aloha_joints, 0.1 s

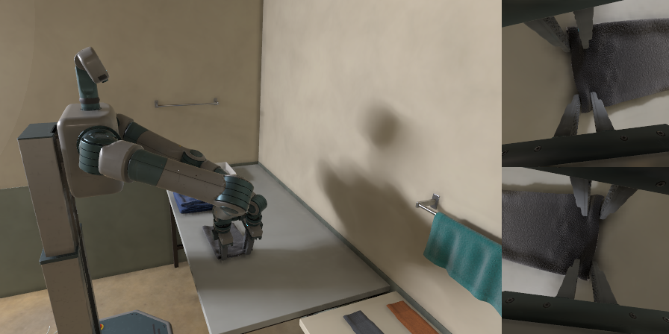R joints 78 34 -125 108 -122 41 -91, 497 -133 18, 7 25 -97, 1 -97 -25, 24. L joints 65 -22 -103 27 76 -81 -125, 610 -133 18, -6 22 -97, 2 98 22, 24. Torso joints 833. Base. Camera 134 -1294 900, 36 86 -36, 92 -38 2
[1.133, -0.392, -1.790, 0.478, 1.331, -1.412, -2.187, 0.19, 1.366, 0.599, -2.189, 1.893, -2.122, 0.708, -1.590, 0.19, 0.833, 0.000, 0.000, 0.000]

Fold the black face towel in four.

[1.130, -0.398, -1.792, 0.465, 1.331, -1.411, -2.194, 0.19, 1.362, 0.600, -2.187, 1.890, -2.124, 0.699, -1.591, 0.19, 0.833, 0.000, 0.000, -0.001]
